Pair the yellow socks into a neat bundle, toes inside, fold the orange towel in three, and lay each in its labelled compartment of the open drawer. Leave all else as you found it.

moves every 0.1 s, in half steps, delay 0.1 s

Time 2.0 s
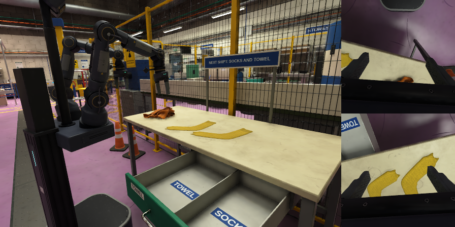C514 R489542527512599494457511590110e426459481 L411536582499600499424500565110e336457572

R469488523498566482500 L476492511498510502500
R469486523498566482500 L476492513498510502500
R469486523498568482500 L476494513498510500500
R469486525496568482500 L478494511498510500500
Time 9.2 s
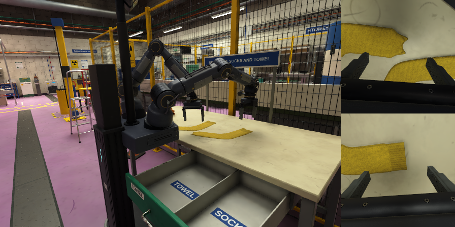C514 R624590536493600496588507547110e567508494 L536590535506600498410507543110e481472547

R500542502500498498461 L498542500498500500461
R498554502500498500500 L500554500500500500500
R498554502500498500460 L500554498500500500460
R498552504502496500500 L498554498
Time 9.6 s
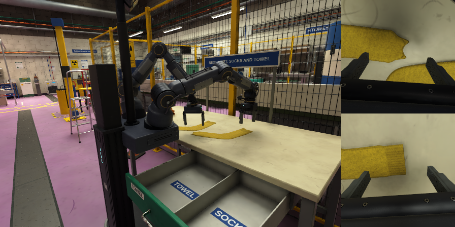C514 R624597537494600496588507548110e568511495 L536597535506600497410507543110e486476547

R498550504500496500460 L498550500500500498460
R498540502500498500464 L498542500500500498464
R498530500 L498530500
R498524500 L498524500
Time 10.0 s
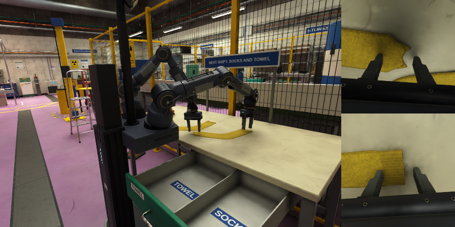C514 R624609537493600496587508550051e569518497 L536609535506600497410507543051e491483545

R498520500 L496520500
L496512500
R496506500
hold
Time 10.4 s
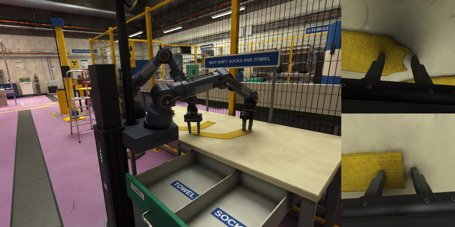C514 R624611537494600497587507550050e570520497 L536611535506600497410507543050e494485545

hold
R494506498500500500488 L500506498500500500488
R492504496500500500476 L502506498500500500475
R490504496 L506504496
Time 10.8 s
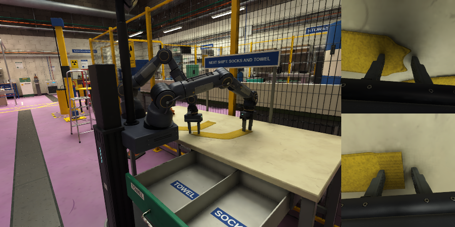C514 R624612537495600497587505550050e570520497 L536612535505600498410505543050e494486544

R488502494498500502469e504504492 L508504496498500496462
R486502494 L510502494
R490502494500500502493 L510502492498500496465
R490500496500500502494 L506502494
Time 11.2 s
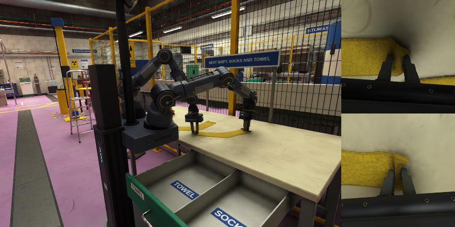C514 R623612537494600497587506550007e570519495 L538612534506600497410506543013e494486544

R492500496 L502502498
R492500498
R494496500500500500495 L498496500
R492466504 L502466504
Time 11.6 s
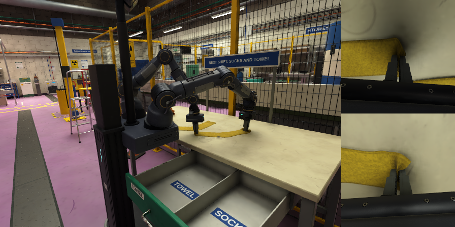C514 R622612536494600497587507550003e570518494 L539612534506600497410507543003e494487544

R488430510 L506432508
R486408512 L504412512
R482410516 L500412514
R471418523498498500500 L488418516500498500500
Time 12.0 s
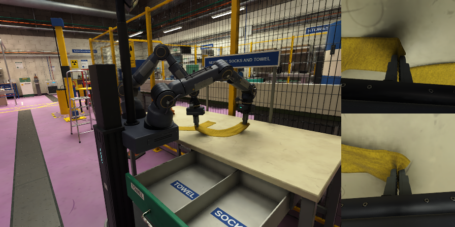C514 R620598538494600497587507549003e568510494 L540598536506600497410507543003e489480546

R455428535498496500500 L470430517500494500500
R435446546500492500500 L449448521500490500500
R419462556500486500500 L437464523500486500500
R411480562500484500500e478470519 L425480524500484500500
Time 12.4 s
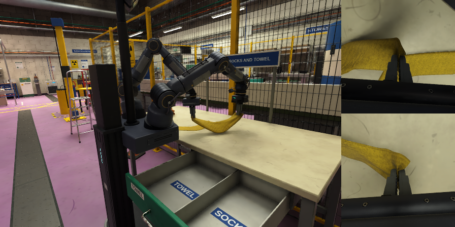C514 R612585544494600496585507552003e563499495 L535585539507600497408507540003e478470549

R410488564500486500500e479478524 L421488524500484500500
R410490564500486500500e477482527 L419490524500484500500
R408490564500486500500 L417492524500484502500
R408490564502486500500 L415492524500484502500
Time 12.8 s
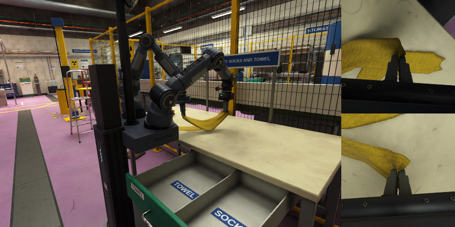C514 R591582560495600495578507562003e557493500 L518582545507600498404508527003e466462552

R417490560502486500500 L423492522500484500500
R447494537 L452494513
hold
L498500498
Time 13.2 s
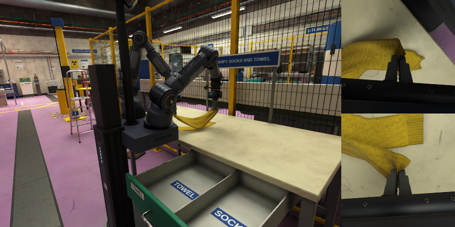C514 R577581570496600495573506568003e552490507 L505581549508600498402508519003e456458554

hold
hold
hold
hold
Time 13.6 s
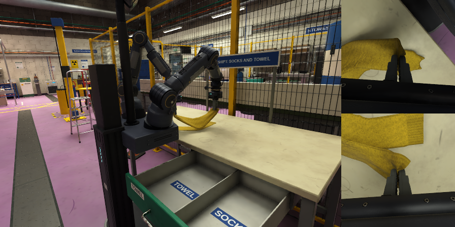C514 R578581570495600496573507568003e552490506 L505581549507600498402507519003e456458554

hold
hold
hold
R500520510 L490522508
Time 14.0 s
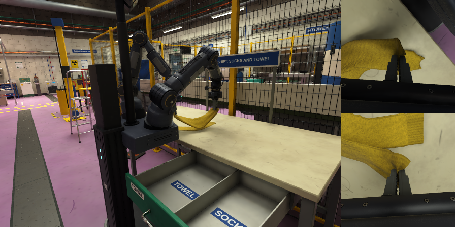C514 R578581570495600496573507567003e552490506 L505581549507600498402507519003e456458554

R499544522 L484544518
R497554530 L481552526500498500500
R495550536 L479550532
R491542538 L481544536
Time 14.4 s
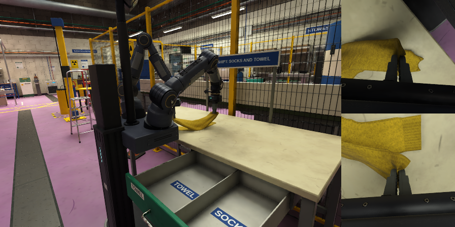C514 R578590574495600495573507567003e553495511 L502590553507600498402507519003e462460555

R487542542 L481542540
R487540544 L483540544
R487538542e497548538 L485538542
R487536534e499546534 L489536534
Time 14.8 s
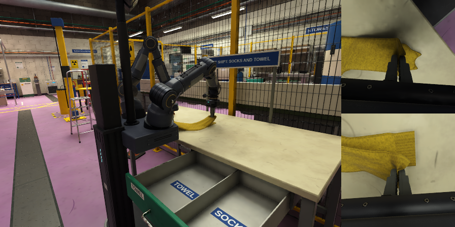C514 R576599584495600495573507567003e553504520 L499599561507600498402507519003e470465561

R489534526 L491534526
R492532520 L492532520
R494532516500500500513 L492532518502500500513
R496520510 L496520510
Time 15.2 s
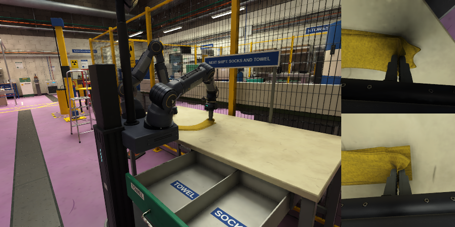C514 R574606589495600495574507567003e552512526 L497606567507600498402507519003e477470567

L498506502500500500500
hold
hold
hold
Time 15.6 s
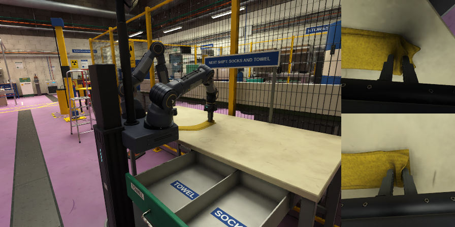C514 R574608590495600495573507567016e552514527 L497608568507600499402507519016e479472568

R500498500500500500517 L496498500500500500518
R512496512 L482496504
R525494525500500500519 L464496505500500500519
R531494531 L452494507
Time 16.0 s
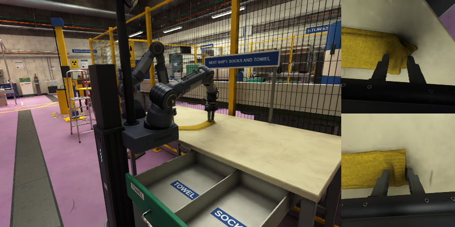C514 R576608592495600495573507567040e552516528 L495608568507600499402507519041e478472569

R529490529500498500509 L454490507500500498508
R514480512498498502500 L474480503500500496500
R496468494496500504500 L498470496500500496500
R483460478496500504500 L518462490500500494500
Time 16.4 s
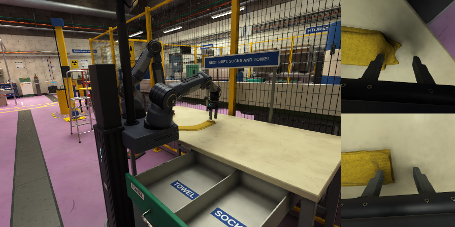C514 R581605596493600494573509568056e549524533 L488605570509600498402509519056e474469571

R477464471496500504500 L526464491498500494500
R482476480 L518478494498500496500
L508492498
L500498498
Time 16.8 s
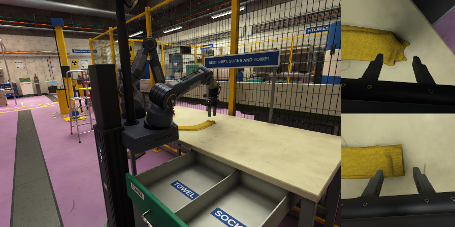C514 R577599592491599492573512568056e550516530 L492599568512599497403512519056e467465570

hold
L498502498
L500522500500502500500
L500540502
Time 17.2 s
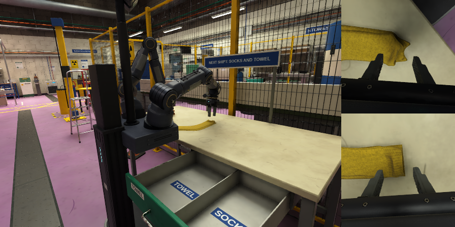C514 R577599592491599492573512567056e550516530 L492599568512599497403512519056e467465570

L500544502500502500500
L500536500
L498530498500502498500
L498526498500502498486
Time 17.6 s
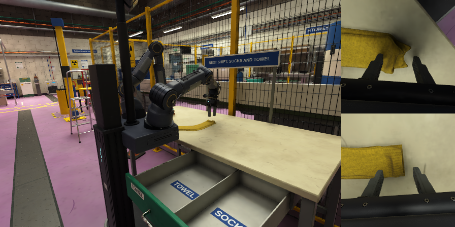C514 R578599592491599492573512567056e550516530 L492608569512599497403512520056e476472572

L502516498
L508506498502500500472
L510504498
L512504496500500498460
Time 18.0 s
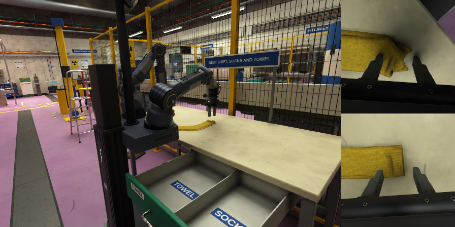C514 R577599592491599492573512567056e550516530 L493611569511599498403511521051e480475572

L514504496498500498469
R498498498 L510502496500500498490
L508502496500500500492
L508504496500500500493
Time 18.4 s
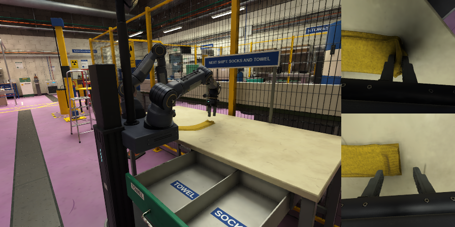C514 R577599592491599492573512567056e550516530 L495611568512599497403512521014e481475572

L506504498500498500493
L502504498500498500493
L500504498500500500490
L496504500500500500495
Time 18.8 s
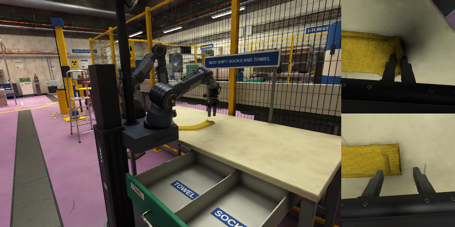C514 R577599592491599492573512567056e550516530 L497611568513599498403513521007e482475571

hold
L494504500500500502500
hold
L498504498500500502495
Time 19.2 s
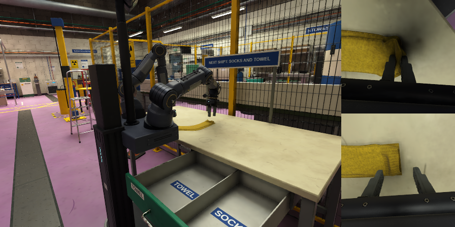C514 R577599592491599492573512567056e550516530 L497611568513599497403513521007e481475571

L496504498
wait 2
L496504500500500500490
R502496492 L498498498500502500500
R521488472 L508472496502512500500
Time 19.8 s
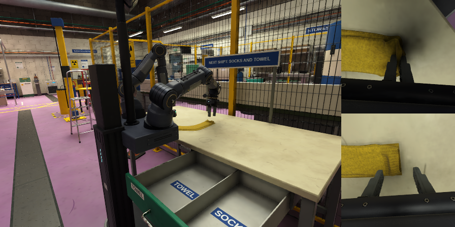C514 R577599592491599492573512568056e550516530 L497611568513599497403513521006e481475571

R541480451 L520444494504524500500
R549476439 L530430491504526498500
R547478441 L538432491504518496500
R543482449e525492463 L548442489502504496500
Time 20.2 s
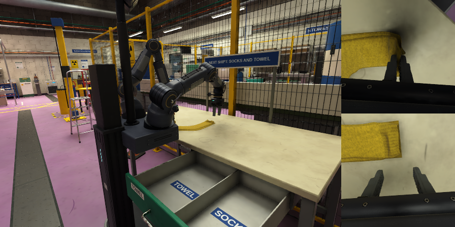C514 R586595582491599492573512567056e554512523 L502600566513599498408513536005e473468569

R539484455 L558452489500492494500e478484489
R533488463 L566464490500486494500e494496490
R527490471 L570474492500484494500e510504484
R514494480 L574488496500482492500
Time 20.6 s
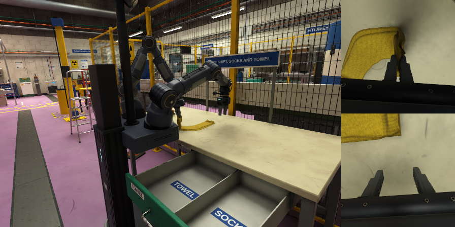C514 R594592573491599492573512568056e558509516 L515591564517599499406517530005e467464565

R504496490 L574502500500480492500
R500498496 L572516504500480492500
L566524506500482492500
L554530505500486494500
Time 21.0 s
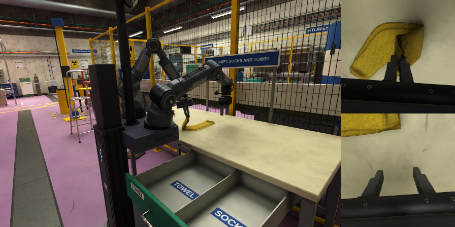C514 R596592572491599492573512568056e559509514 L529591564521598502404520519005e474468561

L540532505500492496500
L532536505500494496500
L528540505500494496500
L528542505500492496500
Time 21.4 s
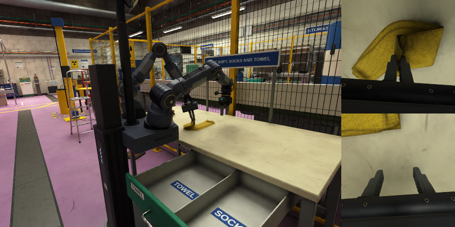C514 R596592572491599492573512567056e559509514 L539599565524597503403523512005e484475559

L524536505500494496511
L514520504500496498500
hold
L498498500
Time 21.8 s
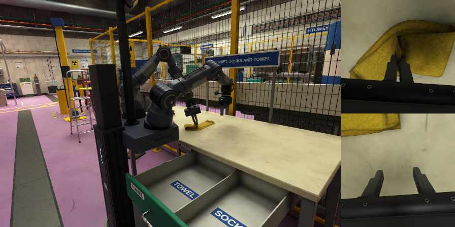C514 R596592572491599492573512567056e559509514 L544606566525597504403525508005e490481558

hold
hold
L504498500500500500517
L522492501
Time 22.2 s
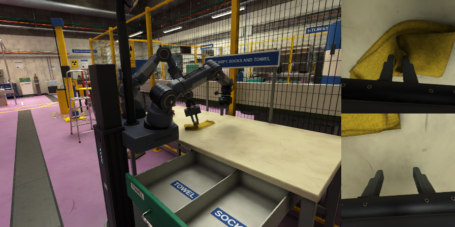C514 R596592572491599492573512567056e559509514 L544606566525597504403525508023e490481558

L542488501500500500516
L552488503
L554490505500500500510
L554492505
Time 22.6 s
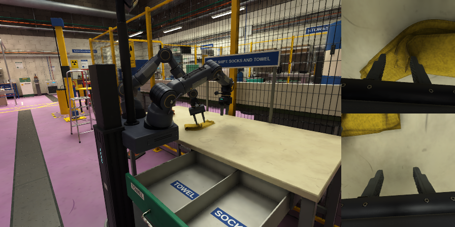C514 R596592572491599492573512567056e559509514 L552604567525597504403525508046e492483558

L550494505
L530496505
hold
L498498500500500498500
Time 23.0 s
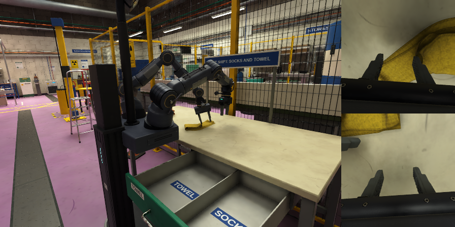C514 R596592572491599492573512567056e559509514 L562603568525597504403525508056e495488558

hold
hold
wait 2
R490500508 L484456504500506500500
R482502516 L466418511502514500503
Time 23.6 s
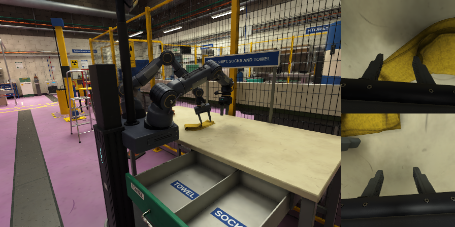C514 R596592572491599492573512567056e559509514 L562603568526597504404525508056e495487558

R476502519 L436422520508534502500
R476504519 L409460530512554504505
R475506523 L393478538512564504500
R473506527 L387480539512566504504
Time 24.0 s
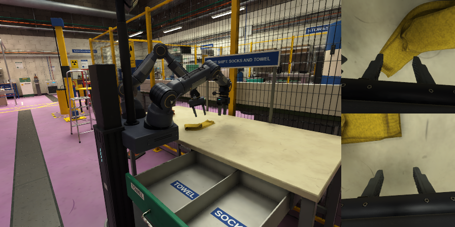C514 R592593575491599492573512567056e558509517 L550590572525597503408523531060e483475565

R469504527 L385482537512564506500
R469506527 L383482537514566506500
R467506529 L385482537514566504500
R467506529 L383482539514566504504
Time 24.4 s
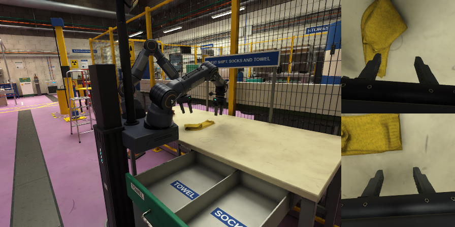C514 R586594581491599491573512568056e555510521 L527586580523597500432516572064e466467578

R469506529 L385484539512564506500
R469506529 L383482539512566506500
R469506527 L387482539514566506500
R471504525 L395484536514562504500
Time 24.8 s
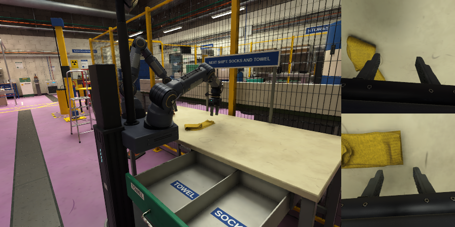C514 R581596587491599491573512567056e552512526 L505583588520598499468508594068e444462587

R482504516 L431490522508540504500
L474496507502514502503
hold
hold
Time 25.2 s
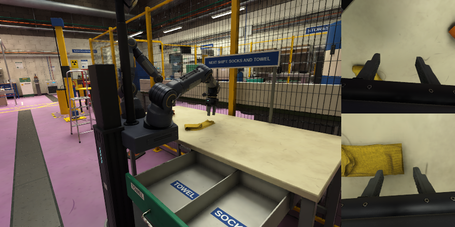C514 R576597592491599491573512567056e550514529 L487581594518598499503500600068e430461588

R498498498
hold
hold
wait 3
R500498496 L500498496
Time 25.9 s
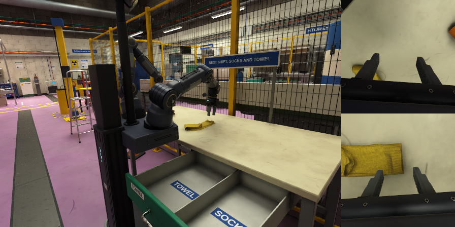C514 R576597592491599492573512567056e550514529 L488581594518598499502500600071e430461588

hold
hold
hold
R492522498
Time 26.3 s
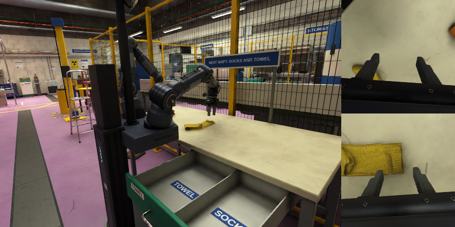C514 R576597591491599492573512567056e550514529 L488581594518598499502500600071e430461588

R486546498500498500500
R486554496
R490546496
R494538498
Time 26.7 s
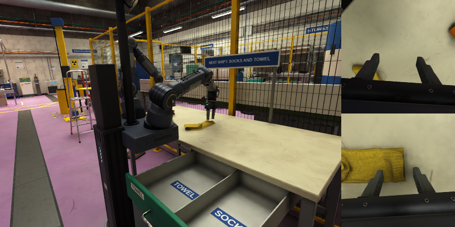C514 R574606591491599491572512568056e550517530 L488581594518598499502500600071e430461588

R496530498500500500486
R496516496
R492506492500500500472e506502492
R490504488
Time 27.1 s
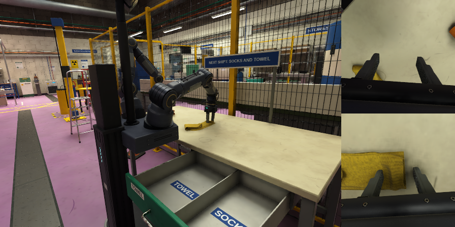C514 R574611591492599492572512568056e551520531 L488581594518598499502500600071e430461588

R488502488500500502465
R488502488
R490502490500500500490
R492504490500500500493
